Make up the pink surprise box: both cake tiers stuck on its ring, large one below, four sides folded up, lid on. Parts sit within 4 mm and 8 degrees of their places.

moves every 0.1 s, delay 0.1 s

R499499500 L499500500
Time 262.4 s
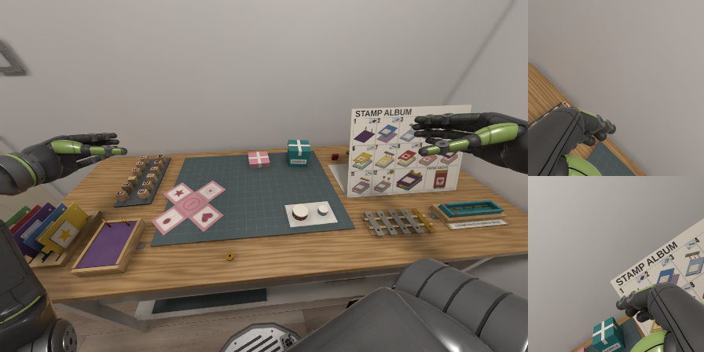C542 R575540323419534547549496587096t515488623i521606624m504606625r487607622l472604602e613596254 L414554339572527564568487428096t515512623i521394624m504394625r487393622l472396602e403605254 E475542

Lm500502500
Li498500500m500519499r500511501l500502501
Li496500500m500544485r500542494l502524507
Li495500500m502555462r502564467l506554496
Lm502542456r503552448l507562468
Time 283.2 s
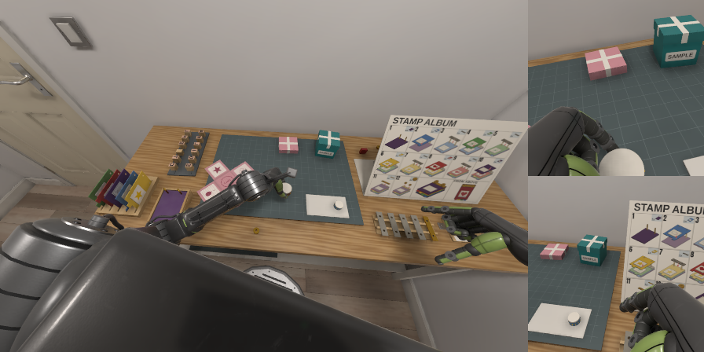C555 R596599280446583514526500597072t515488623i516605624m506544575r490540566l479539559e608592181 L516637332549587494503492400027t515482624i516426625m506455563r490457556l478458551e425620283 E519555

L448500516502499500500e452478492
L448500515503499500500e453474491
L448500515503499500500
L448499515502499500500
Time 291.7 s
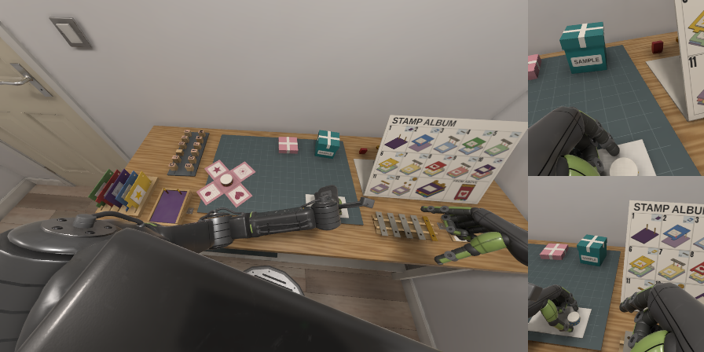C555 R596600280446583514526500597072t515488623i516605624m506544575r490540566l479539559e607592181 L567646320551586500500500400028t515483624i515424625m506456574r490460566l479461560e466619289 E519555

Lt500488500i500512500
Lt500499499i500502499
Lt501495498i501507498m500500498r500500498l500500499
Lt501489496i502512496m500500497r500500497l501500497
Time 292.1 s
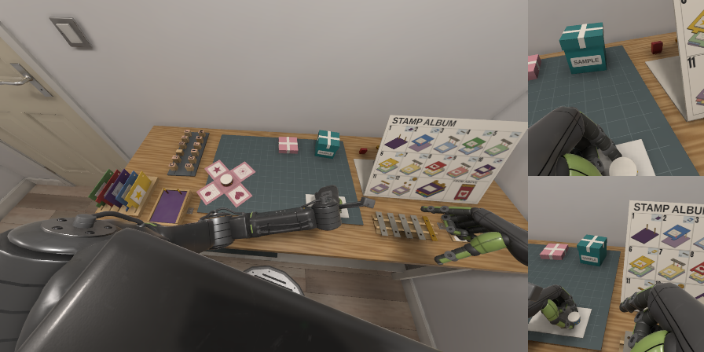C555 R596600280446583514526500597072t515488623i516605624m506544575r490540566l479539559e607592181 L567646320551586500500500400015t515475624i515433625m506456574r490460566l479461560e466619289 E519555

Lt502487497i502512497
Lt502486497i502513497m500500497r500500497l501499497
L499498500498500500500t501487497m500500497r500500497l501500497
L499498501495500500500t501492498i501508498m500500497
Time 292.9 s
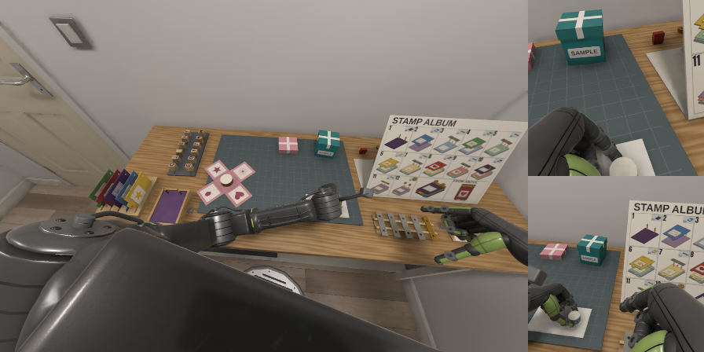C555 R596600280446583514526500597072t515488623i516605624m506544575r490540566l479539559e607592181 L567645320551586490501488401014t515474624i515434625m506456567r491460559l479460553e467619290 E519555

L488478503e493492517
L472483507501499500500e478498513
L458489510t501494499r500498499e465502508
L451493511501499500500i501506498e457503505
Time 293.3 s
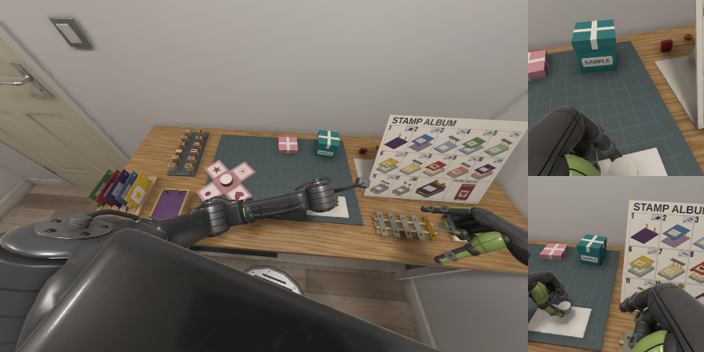C555 R596600280446583514526500597072t515488623i516605624m506544575r490540566l479539559e607592181 L559637323551586490501488401014t515474624i515434625m506456565r490459559l479459553e463616296 E519555

L449496511502499500500t500492499i501507498m500499499l500499499e456504498
L449497511t500491498i501509498m500499498r500499499e455503495
L450497512502499500500t500489498i501510498r500499498l500499499e454499496
L450497512t500491498i501509498l500500499e453494498
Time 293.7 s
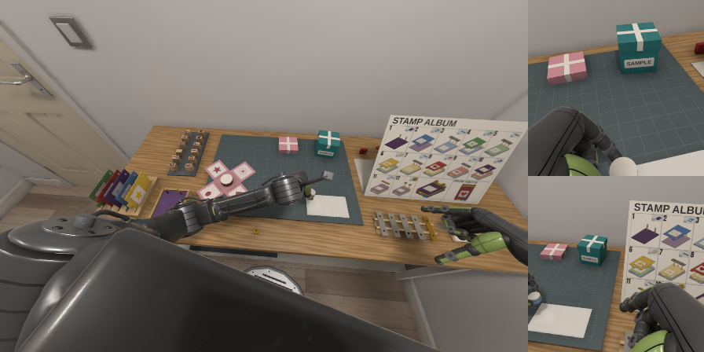C555 R596599280446583514526500597072t515488623i516605624m506544575r490540566l479539559e608592181 L538636328551586493502490401014t515474624i515434625m506455564r490457557l478458552e444618296 E519555

L450497512502499500500t501495499i501505499e452490497
L450496513m500500501r500500501
L450496512502499500500r500501501l501500501
L449497512t500495499
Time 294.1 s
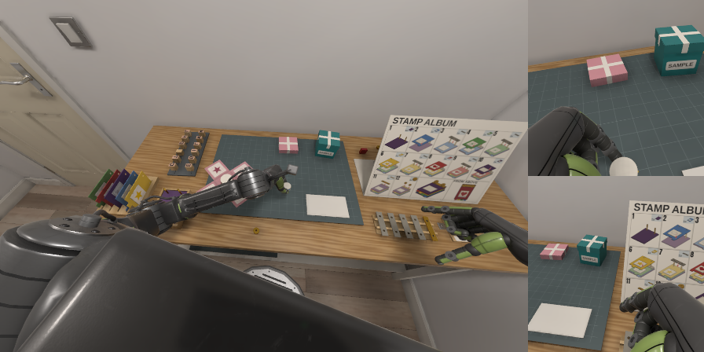C555 R596599280446583514526500597072t515488623i516605624m506544575r490540566l479539559e608592181 L514634334551586497504494400015t515474624i515434625m506455564r490457557l478458551e418612294 E519555

L449497512502499500500e450473492
L449497512
L450496512502499500500
L450496512
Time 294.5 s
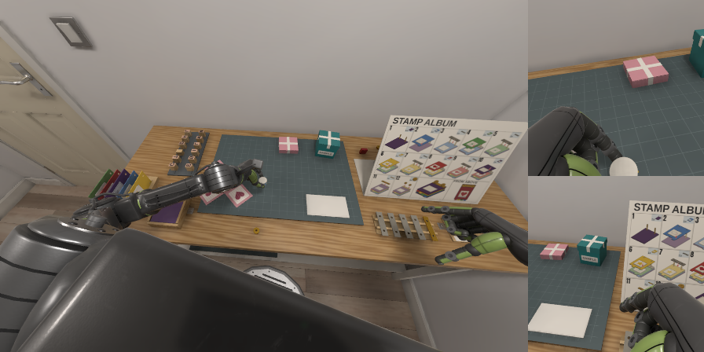C555 R596599280446583514526500597072t515488623i516605624m506544575r490540566l479539559e608592181 L495633339551586499505496400015t515474624i515434625m506455564r490458557l479458552e402603291 E519555

L449497512502499500500
L449497513
L452497512502499500500
L457497511
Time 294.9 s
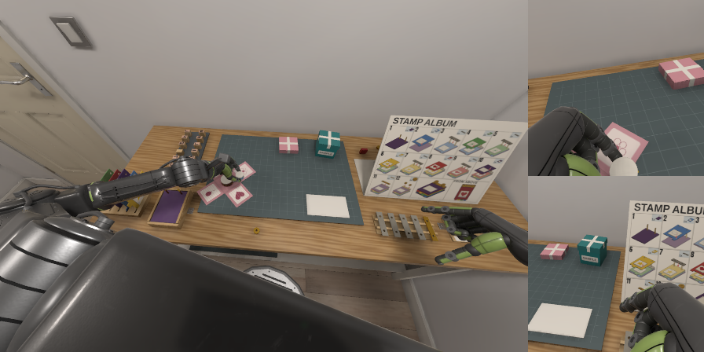C555 R596599280446583514526500597072t515488623i516605624m506544575r490540566l479539559e608592181 L474632345551586502506499400015t515474624i515434625m506455564r490458557l479458552e384584286 E519555

L467501508501499501500
L481507505
L492509502
hold
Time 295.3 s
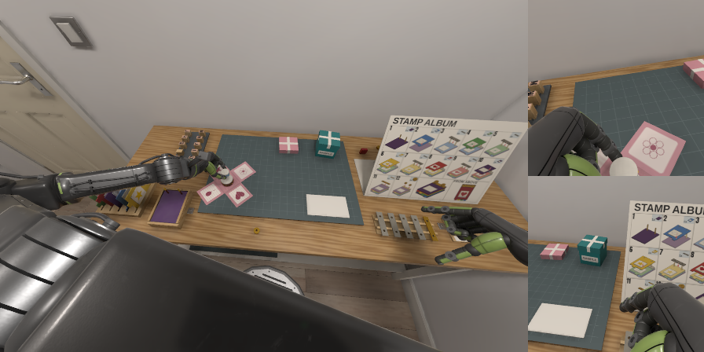C555 R596599280446583514526500597072t515488623i516605624m506544575r490540566l479539559e608592181 L462634348550586504507500400015t515474624i515434625m506455564r490458557l479458552e378570284 E519555

hold
hold
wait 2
L501500500
Le500498502
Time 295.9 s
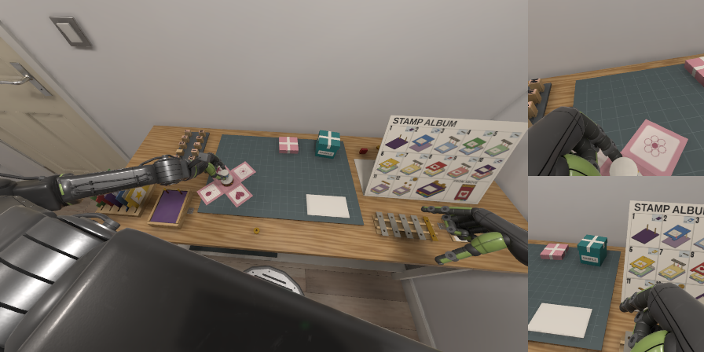C555 R596599280446583514526500597072t515488623i516605624m506544575r490540566l479539559e608592181 L462635348550586504507500400015t515474624i515434625m506455564r490458557l479458552e377570283 E519555

hold
hold
hold
L500506501
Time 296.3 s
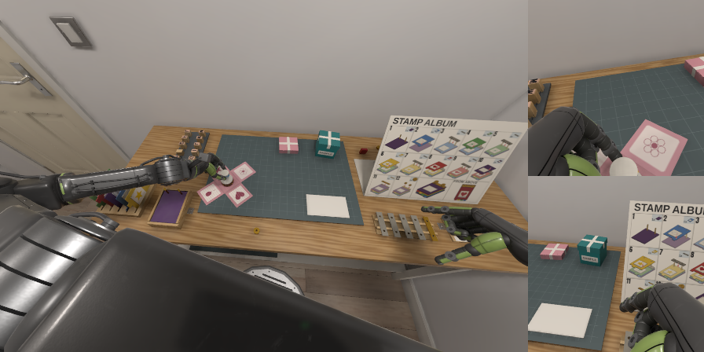C555 R596600280446583514526500597072t515488623i516605624m506544575r490540566l479539559e608592181 L462635348550586504507500400015t515474624i515434625m506455564r490458557l479458552e378570284 E519555

L500513502
L500512502
L499508501
L499505500
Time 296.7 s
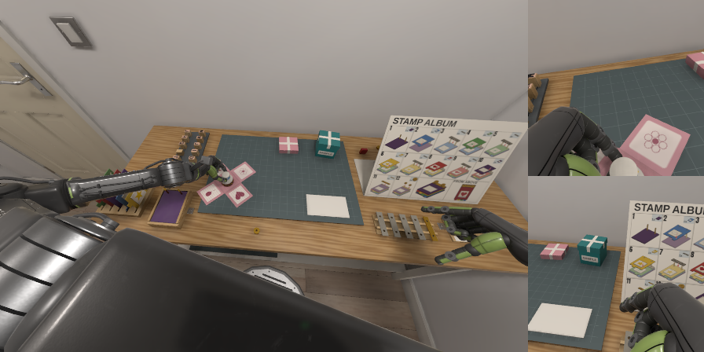C555 R596600280446583514526500597072t515488623i516605624m506544575r490540566l479539559e608592181 L462639349550586504508500400015t515474624i515434625m506455564r490458557l479458552e379573283 E519555

L500504499
L501503499
L500503500
L500503500
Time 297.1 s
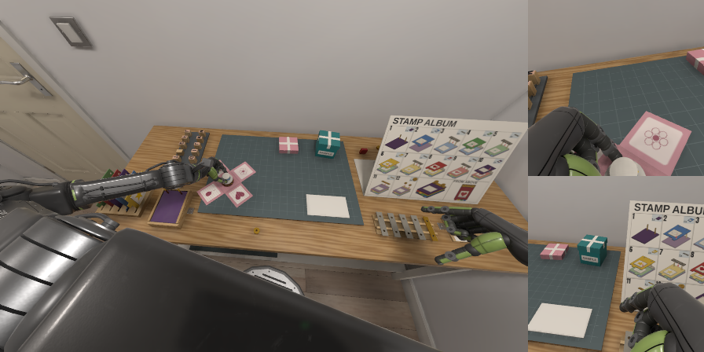C555 R596600280446583514526500597072t515488623i516605624m506544575r490540566l479539559e608592181 L462641349550586504507500400015t515474624i515434625m506455564r490458557l479458552e379575283 E519555

L499504500t500494499m500500501r500500501
L499504500500500500500t500492498i501507498r499500500
Lt499491498i501509498m500500499r499499499
L500502500t499490498i501510497l500500499
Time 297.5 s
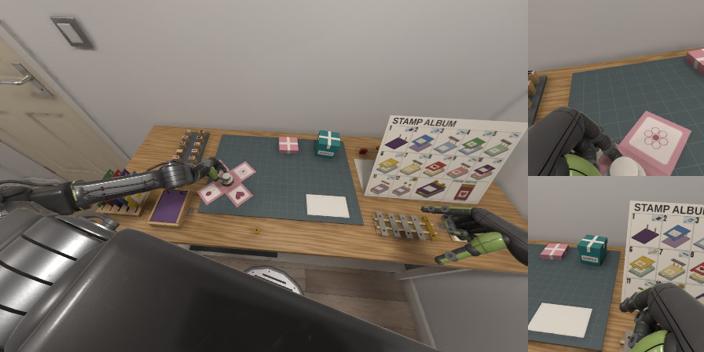C555 R596600280446583515526500597072t515488623i516605624m506544575r490540566l479539559e608592181 L462641349551586504507500400015t516474624i516434625m506455565r490458558l479458552e379575283 E519555

L500501500t499488498i501511497
Lt500487497i502513496m500500499
Lt500487497r500500499
Lt500486496i502514496
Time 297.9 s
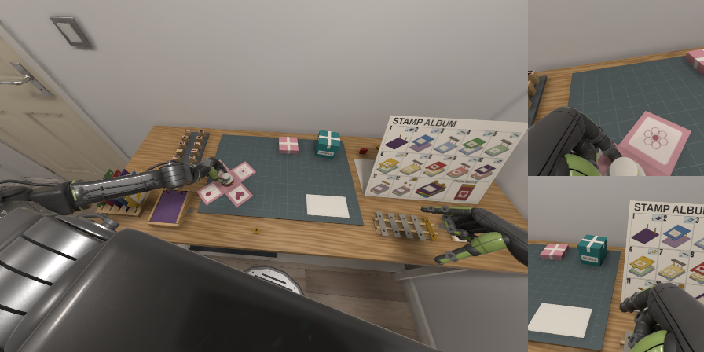C555 R596600280446583514526500597072t515488623i516605624m506544575r490540566l479539559e608592181 L462641349551586504507500400014t515474624i515434625m506455563r489457557l478458551e379575283 E519555

hold
R498501502t500505501i500496501 L500500500
R492506512500498501500 L501494501
R484512524500497501500t500506501i500495501 L505488501
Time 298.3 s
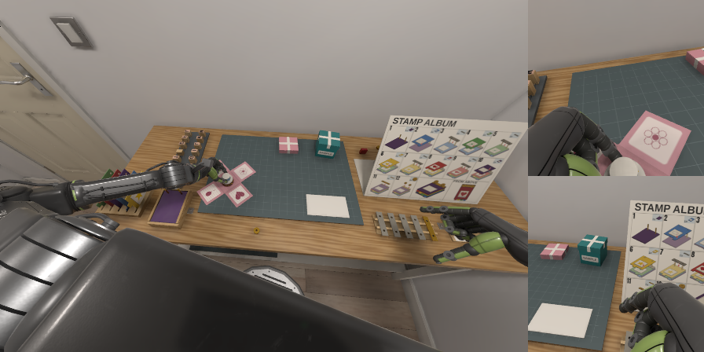C555 R595600281446583514525500597068t515490624i516603625m506544575r490540566l479539559e608592181 L462641349550586504507500400014t515473624i515435625m506455563r490457556l478458551e379575283 E519555

R478517533500497501500t500506501i500494501 L518489502500499498500t500488497i502512497
R475520538500497501500t500516503i500483503m500500497r500501498l500501499e516499532 L532493502500498497500t500493499i501507499
R474521540501496502500t500506501i500494501m500500499r500501500l500501500e510509540 L540496502500498496500t500494499i501506499
R474521540501496502500t500514501i500486501m500500497r500501498l500501498e502519543 L541497502500498496500m500500501r500500501l500500501
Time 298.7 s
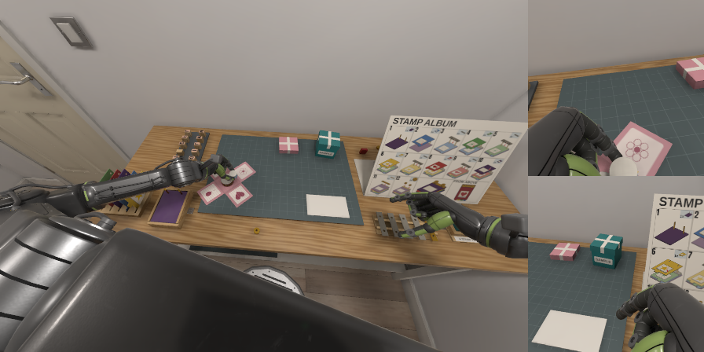C555 R586608295444582511520501598050t515502626i516591627m506544573r490540565l479539559e615590191 L472637350553585505509500400014t514474624i515434625m506455563r490457556l478458551e382581284 E519555

R473521540501497502500t500496499i500503499m500500501r500500501l500500501 L541498502500498496500m500500502
R472521540501496502500t500507500i500492500m500500499r500500498l500500499 L541497502501497496500
R471521540501496501500t500490498i500511498m500500502r500500501l500500501 L541497501500497496500
R471520540501496501500r500500501l500500501 L540497501500498496500e535526510
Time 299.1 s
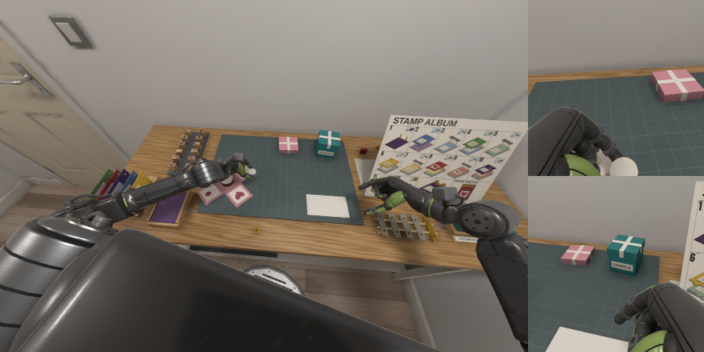C555 R575617312441580507514501599043t515506626i516586627m506544573r490541565l478540558e613600210 L490636350558581507513499401014t514474624i516434626m506455565r490457557l478458552e395598287 E519555

R472520539501496502500 L538497501500498497500e534522510
R472521539501496502500 L535497501500498497500e532520508
R472521539501497501500t500499500 L526500500500498497500e524515504
R472520540501497501500 L515503500
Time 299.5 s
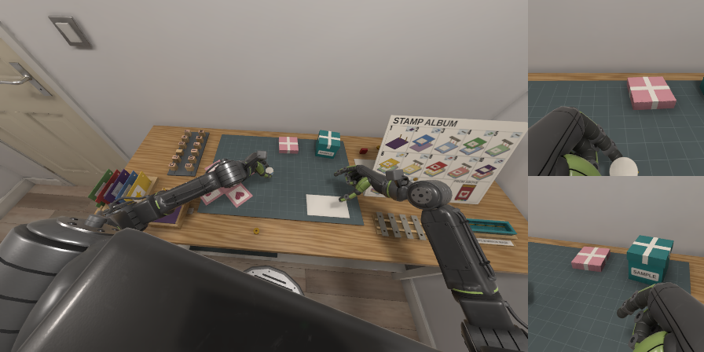C555 R563627329438579504507501600058t515497624i516596625m506544574r490540566l478540559e604608228 L506635351561579508516498401014t514474624i516434626m506455565r490457557l478458552e409608290 E519555

R472520539501496501500 L506502499
R472520538500496501500 L501500499
R474520532500497501500
R477520525501498501500
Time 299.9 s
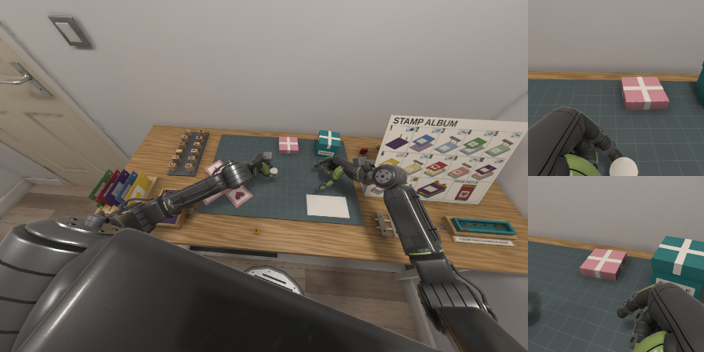C555 R552636346437577500501501600058t515497624i516597625m506544574r490540566l478540559e594611245 L509636351562578508516498401014t514474624i516434626m506455565r490457557l478458552e413611291 E519555

R482518513501499501500
R487513503
R494508498 Lt501494499r500500501
hold
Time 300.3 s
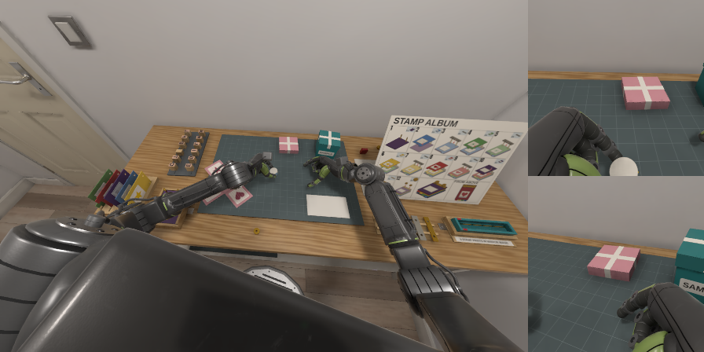C555 R545644351436577499499500600058t515497624i516597625m506544574r490540566l478540559e587612252 L508636351562578508516498401014t514474624i516434626m506455565r490457557l478458552e413611290 E519555

hold
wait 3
R501499499
hold
R501498499
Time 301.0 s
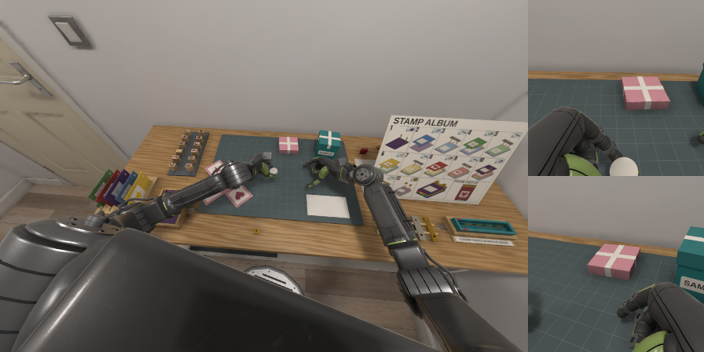C555 R545644351436577500500500600058t515497624i516597625m506544574r490540566l478540559e586613252 L508636351562578508516498401015t514474624i516434626m506455565r490457558l478458552e413611291 E519555

R501498499
hold
L498499499
L486498498501501501500
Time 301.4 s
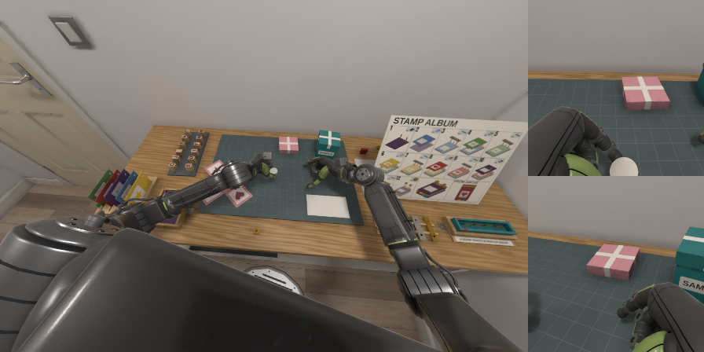C555 R545644351436577500500500600058t515497624i516597625m506544574r490540566l478540559e586613252 L508636351562578508516498401015t514474624i516434626m506455565r490457558l478458552e413611291 E519555

L472497498501502502500t502493499
L461495497500503502500
L455496496500503502500
L452495497501503503500
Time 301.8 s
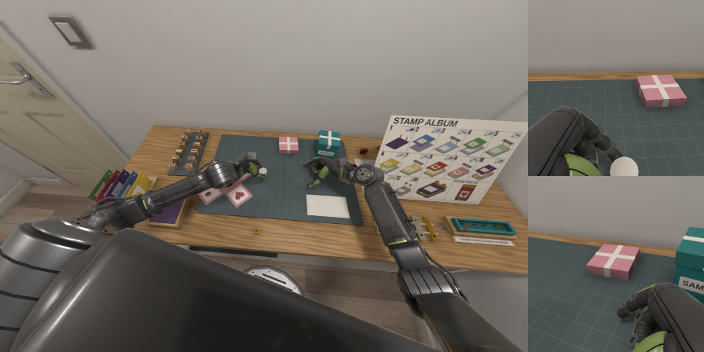C555 R545644351436577500500500600058t515497624i516597625m506544574r490540566l478540559e586613252 L495635350560580507513499401014t516474625i516434626m506455565r490457558l478458552e403605288 E519555

L453495497501503503500e459456492
L455497497500503503500
L459498497500503502500
L465500496500502501500
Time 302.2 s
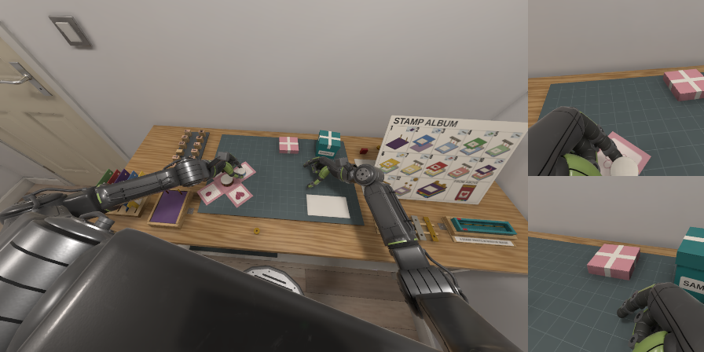C555 R545644351436577500500500600058t515497624i516597625m506544574r490540566l478540559e587613252 L475635349557582505509500400014t516474625i516434626m506455565r490457558l478458552e386587285 E519555

L470502497500501501500
L477502498500501501500
L483501498
L491500498t499494498
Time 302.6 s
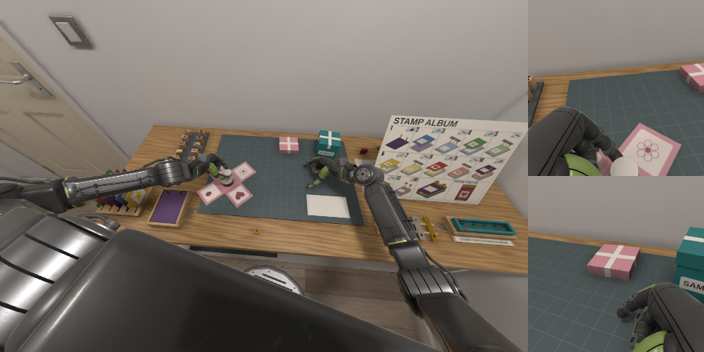C555 R545644351436577500500500600058t515497624i516597625m506544574r490540566l478540559e587613252 L463636349556583504507500400014t516474625i516434626m506455565r490457558l478458552e378571282 E519555

L498500498500500501500
L501499499
hold
L500499499
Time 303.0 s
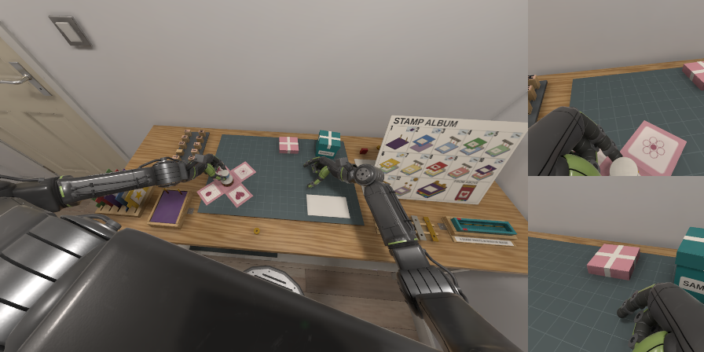C555 R545644351436577500500500600058t515497624i516597625m506544574r490540566l478540559e587613252 L462636349556583504507500400015t515474624i516434626m506455565r490457558l478458552e377570282 E519555

L500502498500500502500
L501504498500500504500
L502504498500500504500
L502504498500500503500
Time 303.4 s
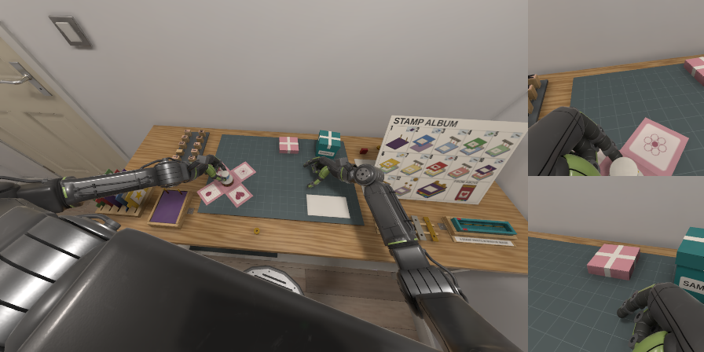C555 R545644351436577500500500600058t515497624i516597625m506544574r490540566l478540559e587613252 L462638348553585504507500400015t515474624i516434626m506455565r490457558l478458552e378571282 E519555

L501504499
L500505499
L500504498
L501503498
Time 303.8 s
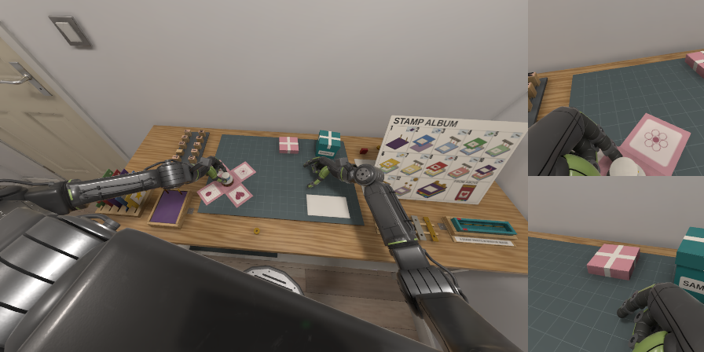C555 R545644351436577500500500600058t515497624i516597625m506544574r490540566l478540559e587613252 L462640348551586504507500400015t515474624i516434626m506455565r490457558l478458552e379574282 E519555

L501503499
L500503499
L500503499t501493499i500507498
L500504499t501491499i501509498r500500499
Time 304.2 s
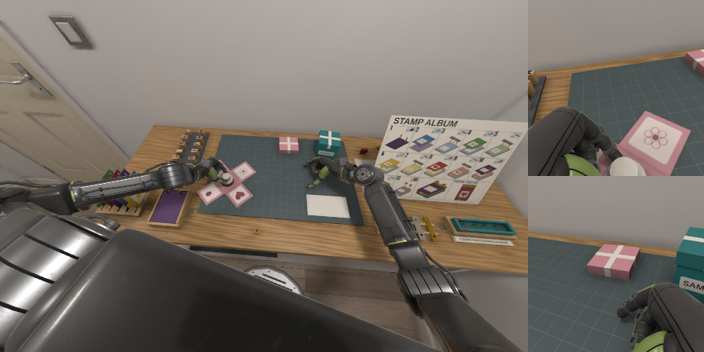C555 R545644351436577500500500600058t515497624i516597625m506544574r490540566l478540559e587613252 L462641349551586504507500400014t515474624i516434625m506455565r490457558l478458552e379575282 E519555

L500506499t501490498i501510497m500500499
L500507498t500489498i501511497r500500498l501500499
L500508498t500487497i501512496m500500498
L500509498t500486497i502513496
Lt500485496r500499499
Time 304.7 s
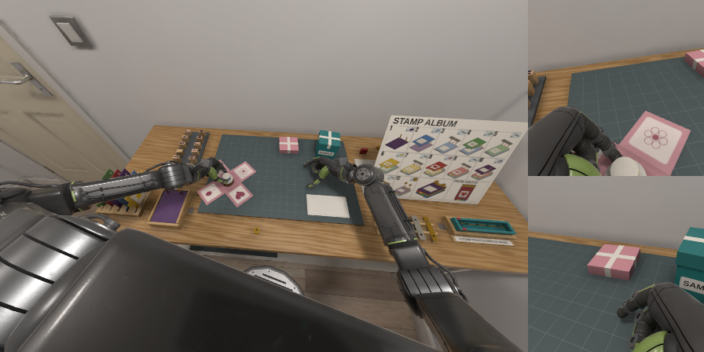C555 R545644351436577500500500600058t515497624i516597625m506544574r490540566l478540559e587613252 L462641349552585504506501400014t516474624i515435625m507455563r490458556l478458551e379575282 E519555

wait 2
L501505498500499501500
L501501498
L501498499
L500495499
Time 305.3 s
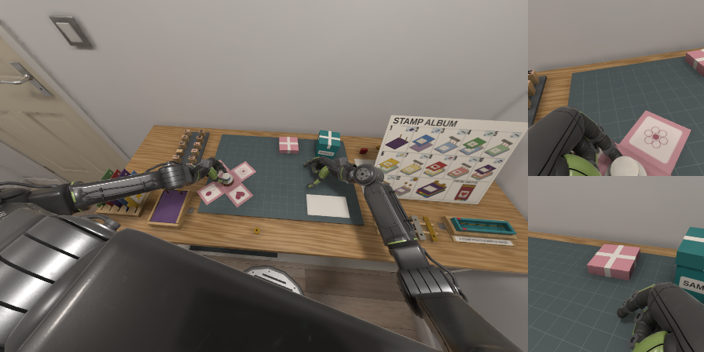C555 R545644351436577500500500600058t515497624i516597625m506544574r490540566l478540559e587613252 L462641349551586504507500400013t517473624i516434625m507455563r490457556l478458551e379575282 E519555

L500491499
L501488498
hold
L501496499t502491498i501510498
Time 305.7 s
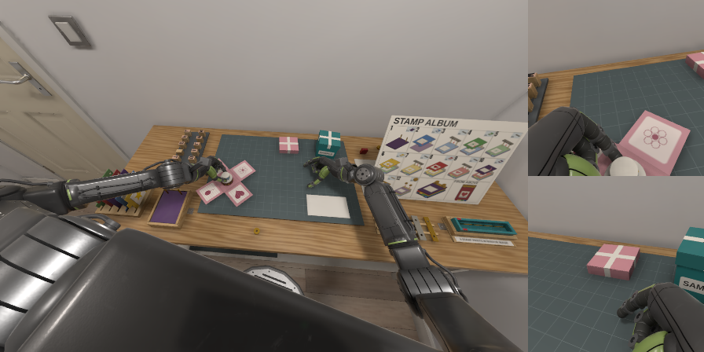C555 R545644351436577500500500600058t515497624i516597625m506544574r490540566l478540559e587612252 L462639348551586504507500400013t515473624i516434625m507455563r490457556l478458551e378573282 E519555

Lt501494499i500506499
Lm500500501r500501501l500500501
Lm500500502
hold
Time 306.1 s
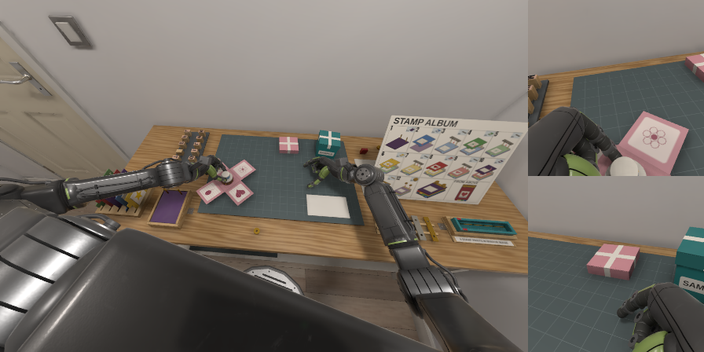C555 R545644351436577500500500600058t515497624i516597625m506544574r490540566l478540559e587613252 L462638348551586504507500400014t516474624i515434625m507455563r490457556l478458551e378573282 E519555

hold
L500498498
hold
hold
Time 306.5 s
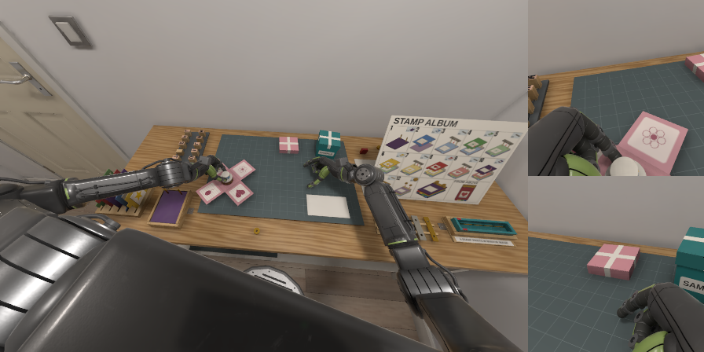C555 R545644351436577500500500600058t515497624i516597625m506544574r490540566l478540559e587613252 L462638348551586504507500400014t516474624i515434625m507455564r490458557l478458552e378573282 E519555

hold
L515498499500500499500
L530498500500499498500
L540497501500499497500e521540507
L543497501501499496500e525540508
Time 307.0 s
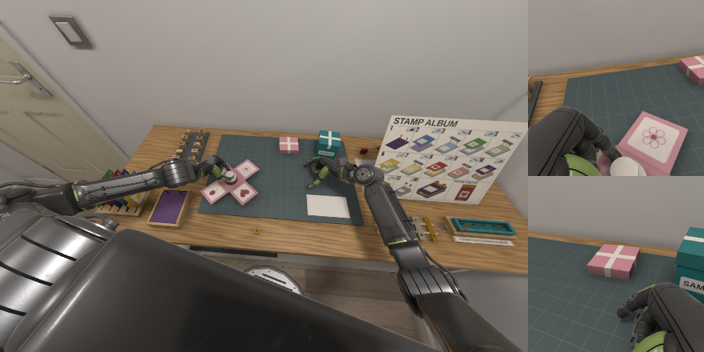C555 R546644351436577500500500600058t515497624i516597625m506544574r490540566l478540559e587613252 L468637348552585504508500400014t516474624i515434625m507455564r490458557l478458552e381580282 E519555

L544496501501498496500e529539509
L543497501500498496500e532538509
L543496501501499496500e534534509
L542497501501499496500
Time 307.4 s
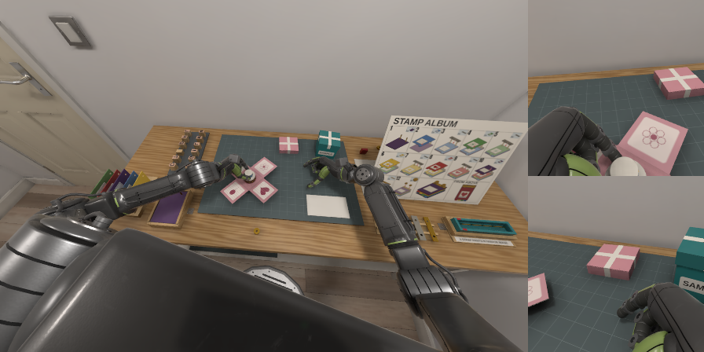C555 R545644351436577500500500600058t515497624i516597625m506544574r490540566l478540559e587613252 L489636349558581506510500400014t516474624i515434625m507455564r490458557l478458552e397600287 E519555

L541497501500498496500
L538498500500499497500
L528500500501499498500
L516502500501499498500
